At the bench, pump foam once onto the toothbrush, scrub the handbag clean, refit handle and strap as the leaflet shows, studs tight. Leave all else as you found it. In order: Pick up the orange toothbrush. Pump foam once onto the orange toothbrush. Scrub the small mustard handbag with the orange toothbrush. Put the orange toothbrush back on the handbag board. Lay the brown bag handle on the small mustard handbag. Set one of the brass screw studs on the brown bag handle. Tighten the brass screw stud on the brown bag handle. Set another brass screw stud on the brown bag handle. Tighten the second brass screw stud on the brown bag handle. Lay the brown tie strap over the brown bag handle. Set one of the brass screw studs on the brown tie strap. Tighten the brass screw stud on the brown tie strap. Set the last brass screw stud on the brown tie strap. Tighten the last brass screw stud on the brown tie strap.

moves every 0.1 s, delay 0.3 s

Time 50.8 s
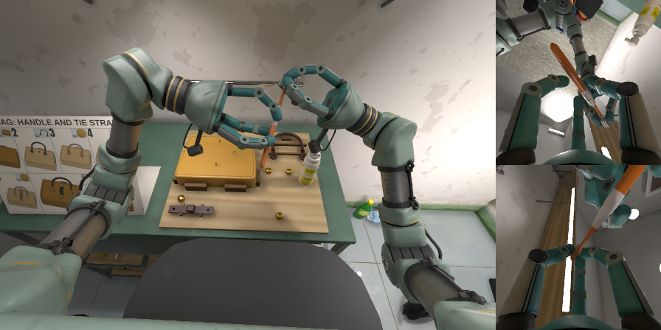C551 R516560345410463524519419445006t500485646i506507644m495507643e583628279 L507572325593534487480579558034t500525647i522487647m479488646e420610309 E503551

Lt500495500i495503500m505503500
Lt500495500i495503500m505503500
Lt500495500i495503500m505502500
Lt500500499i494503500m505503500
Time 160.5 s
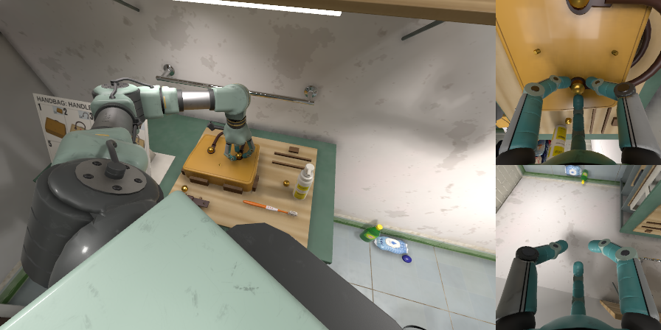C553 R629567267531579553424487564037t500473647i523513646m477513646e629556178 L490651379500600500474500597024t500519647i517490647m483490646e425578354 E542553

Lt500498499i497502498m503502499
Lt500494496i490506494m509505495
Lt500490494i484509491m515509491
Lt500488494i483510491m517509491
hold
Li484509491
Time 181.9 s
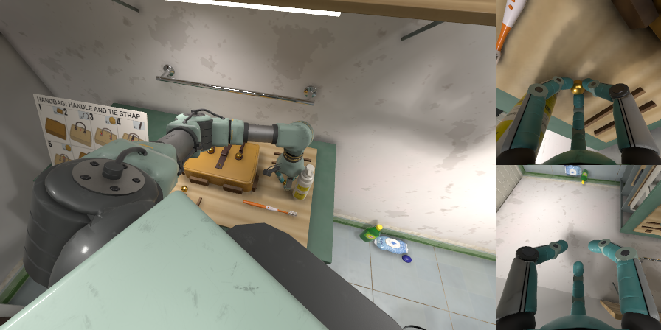C553 R633569264530579554423487563037t500473647i523513646m477513646e633557174 L536668354500600500416500554018t500516647i515491647m484492647e466599347 E542553

L497476501500495500500
L488467508500480500500
L477463514500462500500
L467466521500445500500
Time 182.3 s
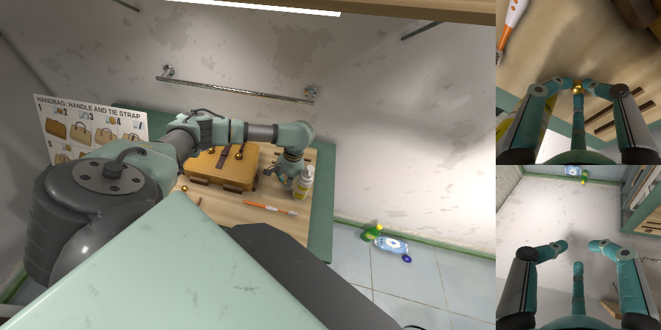C553 R633569264530579554423487563037t500473647i523513646m477513646e633557174 L536666354500600500416500554018t500516647i516491647m485492647e466597348 E542553

L461470525500435500500
L458474527500430500500t500494497i492504496m508504496e465478507
L457477527499427500500i491505496m509505496
L458479527499427500500t500493497
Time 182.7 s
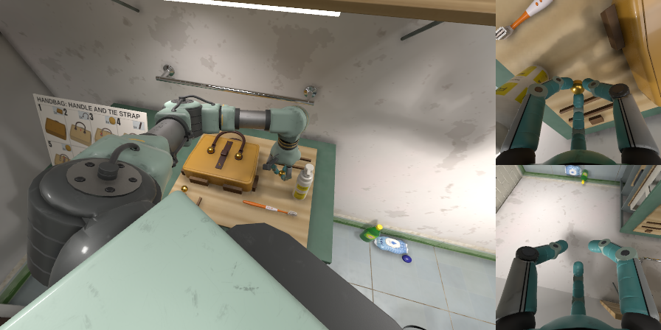C553 R633569264530579554423487563037t500473647i523513646m477513646e633557174 L529656359501600500401500517018t500516647i516491647m485492647e460591351 E542553

L458480527499426500500m510505495
L458482527500427501500
L457483527500426501500
L457485528500427501500
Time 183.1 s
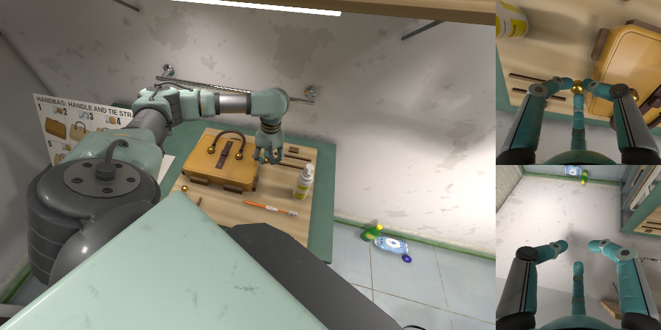C553 R629567267531579553424487564037t500473647i523513646m477513646e628556178 L512647373500600500424500436018t500515646i515491647m485492647e443581358 E542553

L457486528500426500500
L457488527500427500500
L458489527500427500500
L460492525500431500500
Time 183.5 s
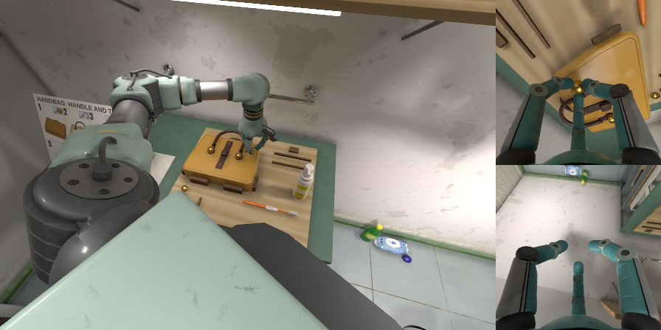C553 R629567267531579553424487564037t500473647i523513646m477513646e628556178 L499643382500600500493500400018t500515646i516491647m485492646e433574358 E542553

L463495523501437500500
L470501519501448500500
L476505515501459500500
L485506509500474500500
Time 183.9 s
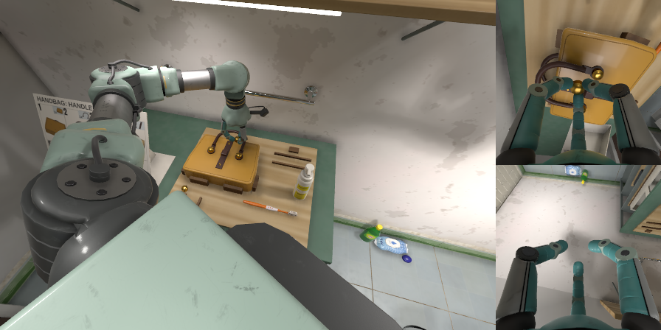C553 R629567267531579553424487564037t500473647i523513646m477513646e629556178 L486640391500600499565499424018t500515646i516491647m485492646e426569356 E542553

hold
hold
hold
hold
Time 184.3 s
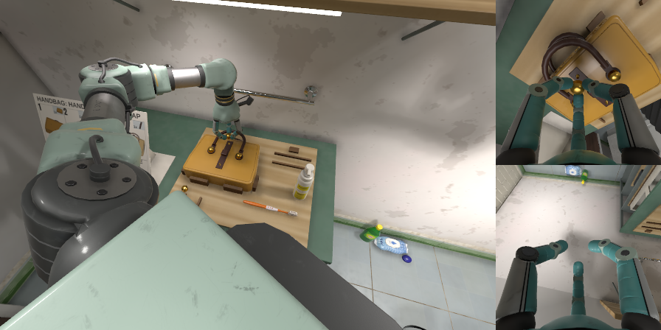C553 R629567267531579553424487564037t500473647i523513646m477513646e629556178 L480642395500600500588500452018t500515646i516491647m485492646e423568355 E542553

hold
hold
L500498498
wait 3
L501502498
L501506497
L501510497
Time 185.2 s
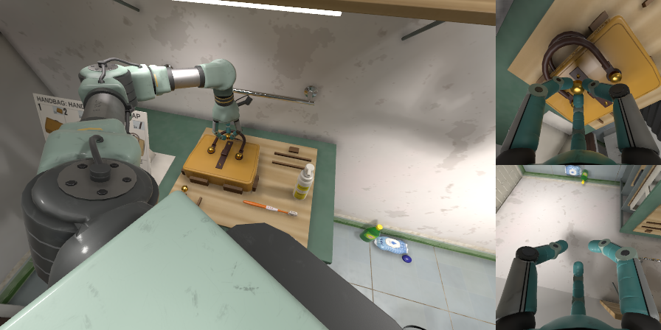C553 R629567267531579553424487564037t500473647i523513646m477513646e629556178 L480642394500600500588500452018t500515646i516491647m485492646e423568355 E542553

L500512498501500500500
L500512499
L500511499
L500508498
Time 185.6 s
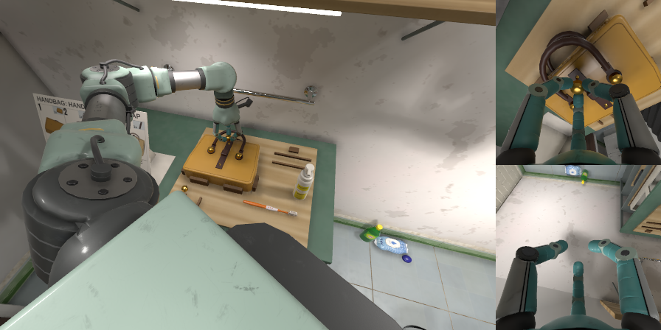C553 R629567267531579553424487564037t500473647i523513646m477513646e629556178 L481644394500600499588500452018t500515646i516491647m485492646e424569355 E542553

L500506499
hold
L499502500
hold
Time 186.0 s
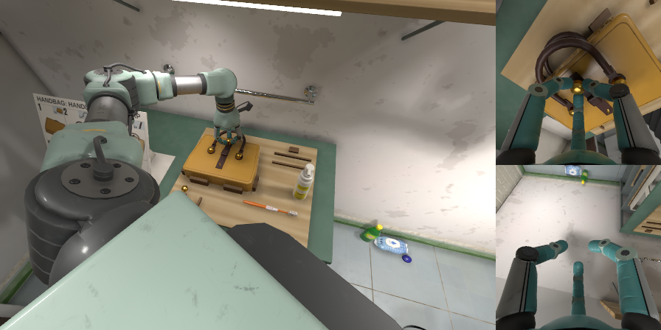C553 R629567267531579553424487564037t500473647i523513646m477513646e629556178 L481649394500600500588500452018t500515646i516491647m485492646e424571355 E542553

L499500499
L499499498
L500499497
L501499498
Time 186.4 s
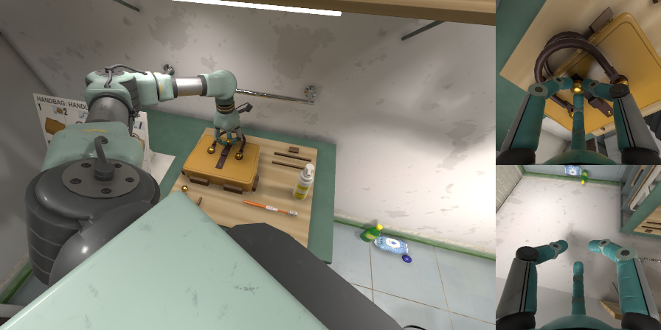C553 R629567267531579553424487564037t500473647i523513646m477513646e629556178 L481649394500600500588500452018t500515646i516491647m485492646e424571355 E542553

Lt500496498i493503497m506503497
L500500499
Lm507504497
L499501499
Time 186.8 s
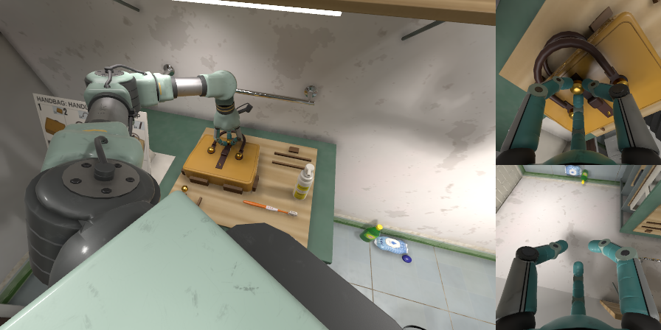C553 R629567267531579553424487564037t500473647i523513646m477513646e629556178 L481650394500600500588500452018t500515646i516491647m485491646e424571355 E542553

hold
L500501499t500495498i492504496m508504496
Lt500496499i493504497m508504497
hold
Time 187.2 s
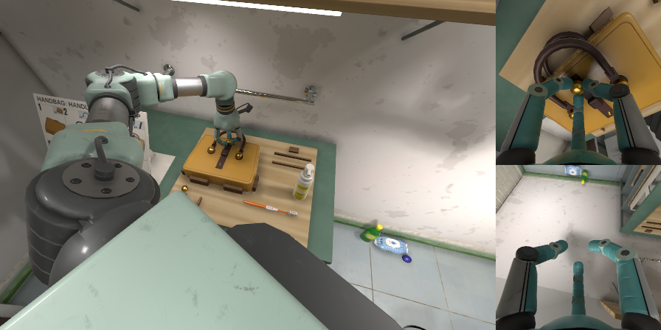C553 R629567267531579553424487564037t500473647i523513646m477513646e629556178 L481650394500600500588500452018t500515646i516491647m485492646e424571355 E542553

hold
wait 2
L500499498500524500500t500495498i492505496m509504496
L499499498500548500500t500496498i493504497m508503496
L499499498500570500500
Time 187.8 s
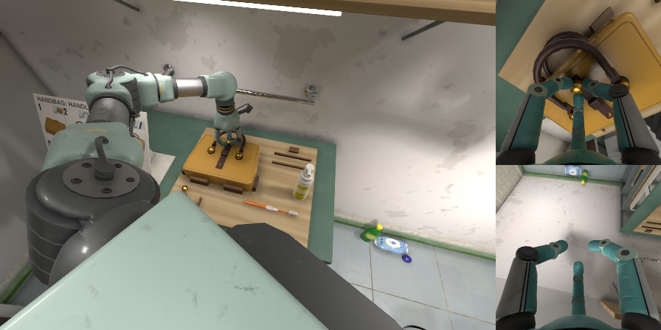C553 R629567267531579553424487564037t500473647i523513646m477513646e629556178 L481650394500600500588500452018t500515647i516490647m485491647e425572355 E542553

L499498498500577500500
L499498498500580500500i493505496m508504496
L499498498500581500500t500495498i492506496m509505496
L499498498500581500500i491506496m511505495
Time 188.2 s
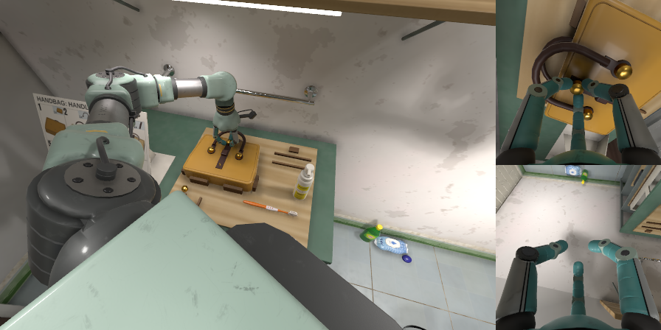C553 R629567267531579553424487564037t500473647i523513646m477513646e629556177 L480650394500600500546500411018t500515646i515490647m485491647e424572355 E542553

L499498498500581500500
L499498499500581500500
L500498499500581500500i492507496
L500498499500581500500
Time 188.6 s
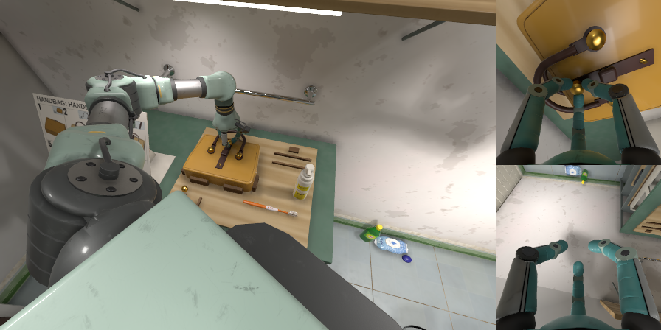C553 R629567267531579553424487564037t500473647i523513646m477513646e629556177 L480650394500600500472500404018t500515646i515490647m484491647e424573354 E542553

L500498499500581500500
L500498499500581500500
L500498499500581500500
L500498499501581500500
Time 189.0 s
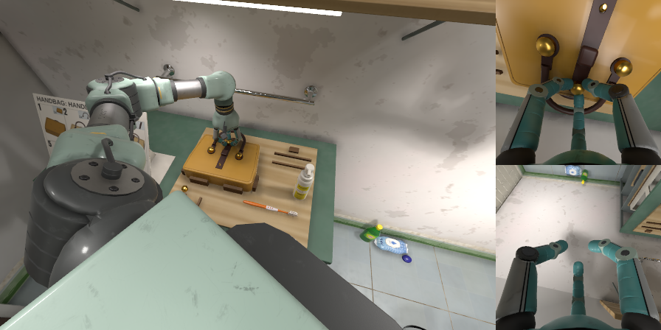C553 R629567267531579553424487564037t500473647i523513646m477513646e629556177 L480650394500600500404500471017t500515647i514491647m484492647e424575354 E542553

L500498499501581500500
L500498499501581500500t499494497i493505497m511503496
L500498499500581500500
L500498499500581500500
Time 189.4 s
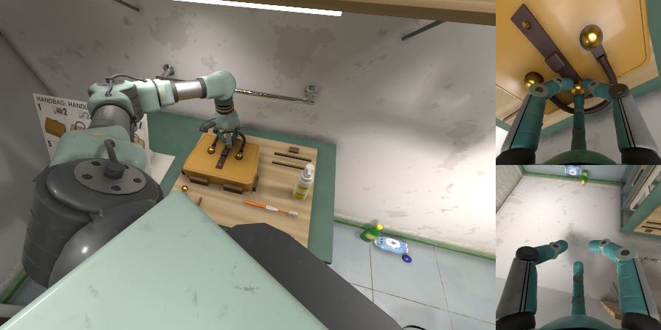C553 R629567267531579553424487564037t500473647i523513646m477513646e629556177 L480651394500600500411500545017t500516647i514491646m484492647e424576353 E542553

L501498499500581500500t499493497m512503495
L501499498500581500500
L501499498500581500500
L500499498500581500500
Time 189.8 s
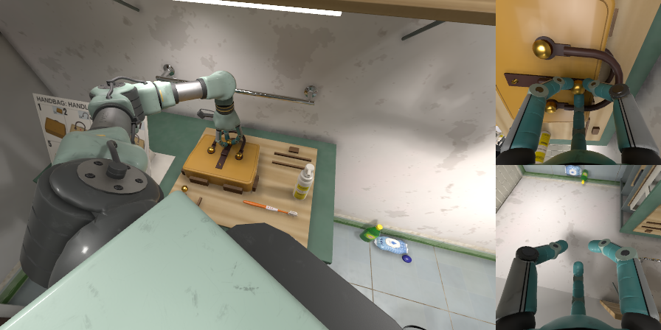C553 R629567267531579553424487564037t500473647i523513646m477513646e629556177 L480651395500600500478500598018t500516647i515492647m484492647e424577353 E542553

L500498498500577500500
L500498498501556500500
L500498499501532500500
hold
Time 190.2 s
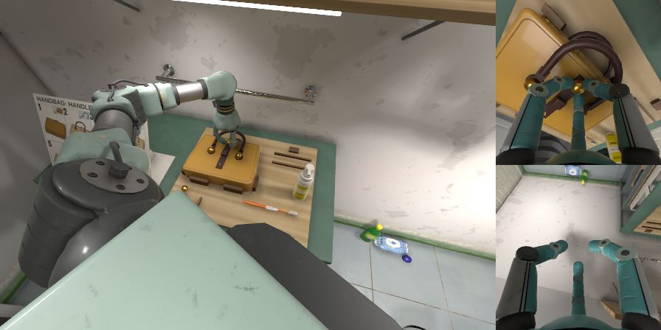C553 R629567267531579553424487564037t500473647i523513646m477513646e629556177 L480651394500600500569500572017t500516647i516492647m485492647e425579353 E542553

Lt499496498i494503497m507503496
L500498499500501500500
hold
Li494503497
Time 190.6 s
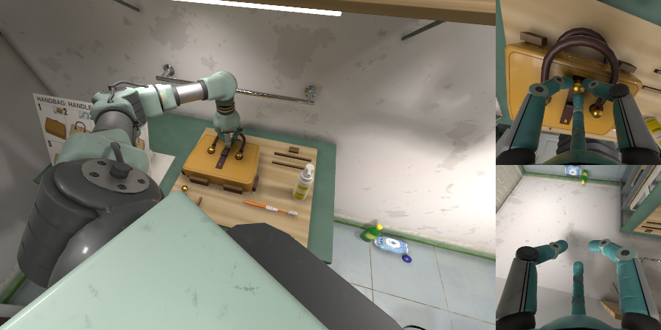C553 R629567267531579553424487564037t500473647i523513646m477513646e629556177 L481651394500600500587500550018t500516647i516492647m485492647e425580353 E542553

Lt500498499i497501498m504501498
L500498499500499500500t500500501i500501500m500500501
L500497499500495500500t500502500i501500500m499499500
L499494499500488500500t500503500i502499500m498499500
L499493499500473500500t500504499i503498500m497498499
L498494499500454500500t500503500
L499496499500438500500t500502500i501499500
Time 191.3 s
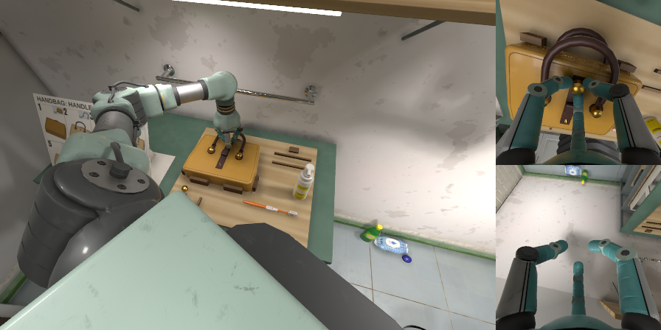C553 R629567267531579553424487564037t500473647i523513646m477513646e629556178 L481650395500600500586500551020t500517647i517491647m484491647e425580353 E542553

L499498499500428500500t500501500
L499498499500425500500
L499499499500424500500i499500499
L499499499500424500500
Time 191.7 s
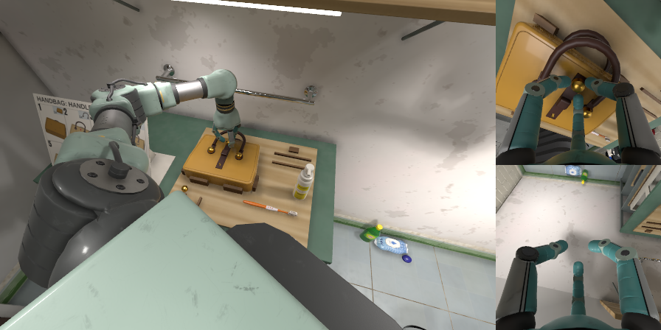C553 R629567267531579553424487564037t500473647i523513646m477513646e629556178 L480649395500600500560500580027t500521647i520489647m481489646e424579353 E542553

L499499499500424500500i499500500
L499498499500423500500
L499498498500423500500
L500498498500424500500
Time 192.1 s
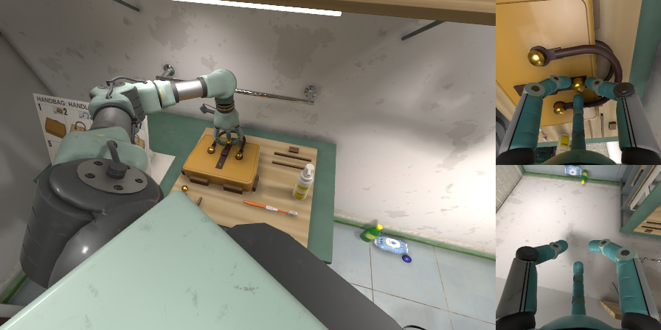C553 R629567267531579553424487564037t500473647i523513646m477513646e629556178 L480649395500600500472500596027t500521646i519490646m481489646e424577353 E542553

L500498498500424500500
L500499499500424500500
L500499499500424500500
L500499499500424500500
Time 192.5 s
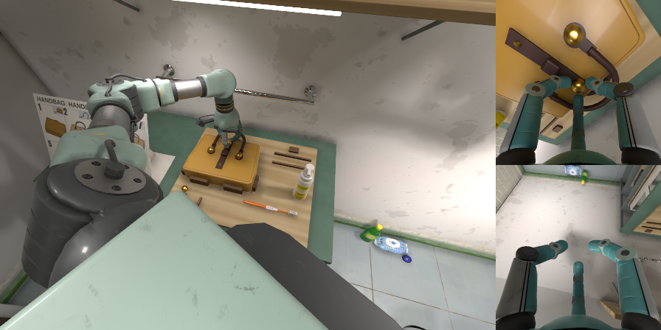C553 R629567267531579553424487564037t500473647i523513646m477513646e629556178 L480649394500600499415500553027t500521646i519489647m481489646e424576354 E542553

L500498499500424500500
L500498499500424500500
L500498498500424500500
L500498498500424500500
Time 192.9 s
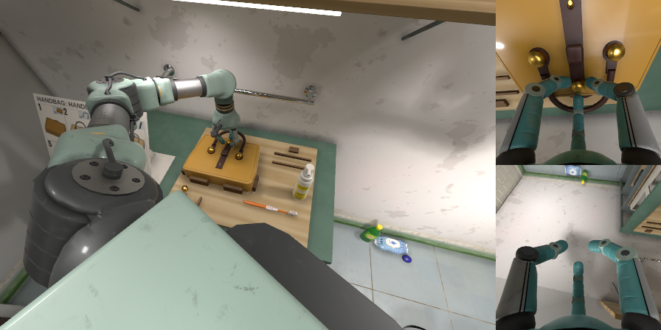C553 R629567267531579553424487564037t500473647i523513646m477513646e629556178 L480649394500600500404500474027t500521646i519489647m481489646e424575354 E542553

L500499499500423500500
L500499499500423500500
L500499499500423500500
L500498499500424500500
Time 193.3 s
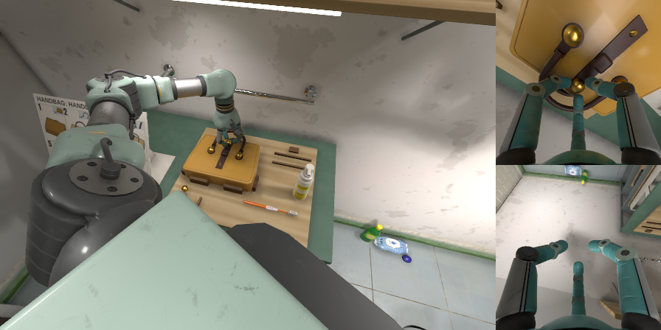C553 R629567267531579553424487564037t500473647i523513646m477513646e629556178 L480649394500600500454500411027t500521646i519489647m481489646e424574354 E542553

L500498499500424500500
L500500499500432500500
L499503499500447500500
L500503500500465500500
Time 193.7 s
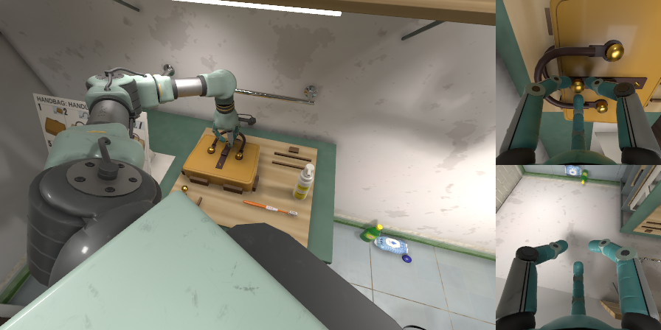C553 R629567267531579553424487564037t500473647i523513646m477513646e629556178 L481649394500600500544500410027t500521646i519489647m481489646e424572355 E542553

hold
L500501499
L500499499501498500500
hold
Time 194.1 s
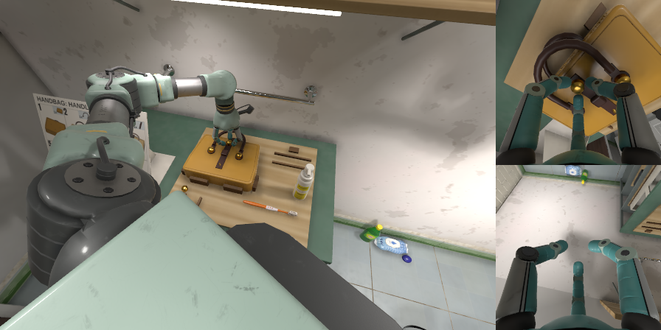C553 R629567267531579553424487564037t500473647i523513646m477513646e629556178 L480650394500600500586500449027t500521646i519489647m481489646e425572355 E542553

hold
L499499499500500500500
Lt500496500i496502500m503502500
Lt500495500i495503500m504502500
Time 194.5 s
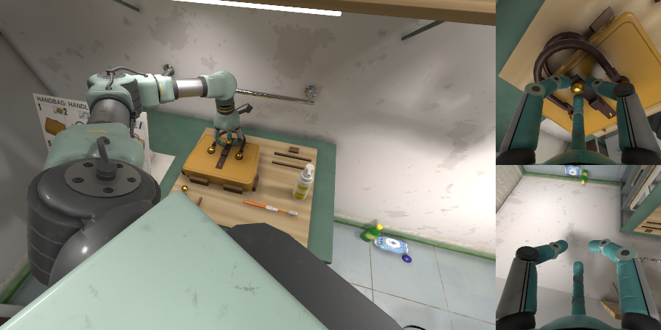C553 R629567267531579553424487564037t500473647i523513646m477513646e629556178 L481650394500600500588500452027t500521646i519489647m481489646e425572355 E542553

L500498499500499500500i495503500m504502500
Lt500495500m504502500
L500498499500503500500t500498499i497502498m502501499
L500499498500524500500t500495498i492504496m506504497
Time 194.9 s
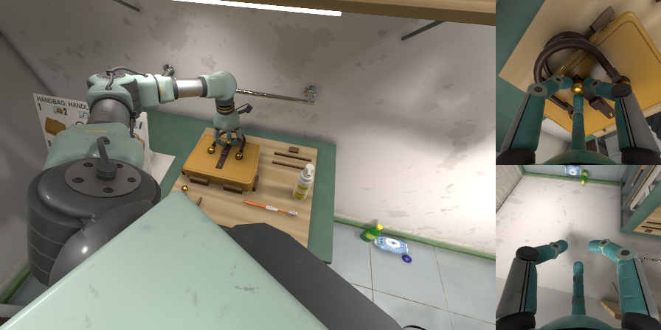C553 R629567267531579553424487564037t500473647i523513646m477513646e629556178 L480651394500600500588500452020t500518647i516491647m483490647e425572355 E542553

L499499498500548500500t500493496i488507493m510506494
L499499498500568500500i489507494
L499498498500577500500t500496498i493505496m507503497
L499498499500580500500t500495498i492506496m507503497
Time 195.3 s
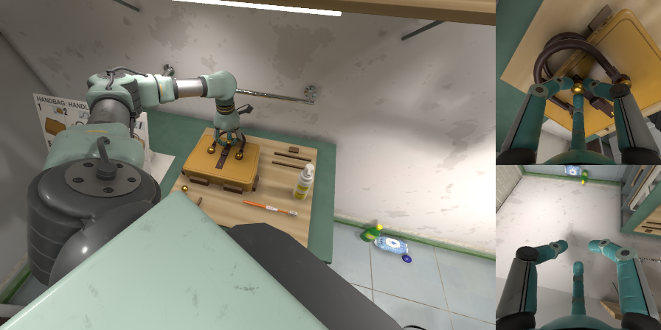C553 R629567267531579553424487564037t500473647i523513646m477513646e629556178 L480651394500600500578500437018t500516646i515491647m484491646e425573355 E542553

L500498499500581500500t500494497i491506495m508503496e503501501
L500498499500581500500i490507495m509504496
L500498499500581500500t500493497
L499498499500581500500m510504496
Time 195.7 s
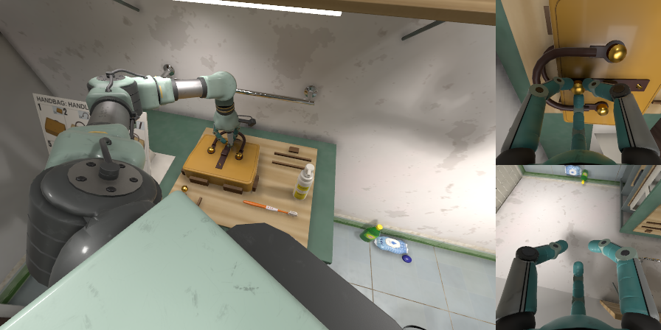C553 R629567267531579553424487564037t500473647i523513646m477513646e629556177 L480651394500600500515500401018t500516646i515491647m484492646e424574354 E542553

L499498499500581500500i491507495
L500498499500580500500
L500498499500580500500
L500498499500581500500
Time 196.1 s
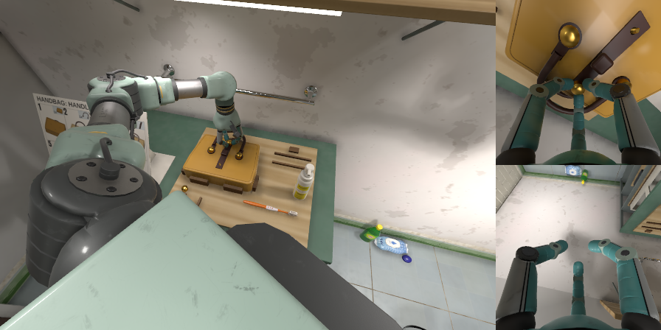C553 R629567267531579553424487564037t500473647i523513646m477513646e629556178 L480651394500600500426500433018t500516646i514491647m484492646e424574354 E542553

L500498499500581499500
L500498499500581500500
L500498499500581500500
L500498499500581500500
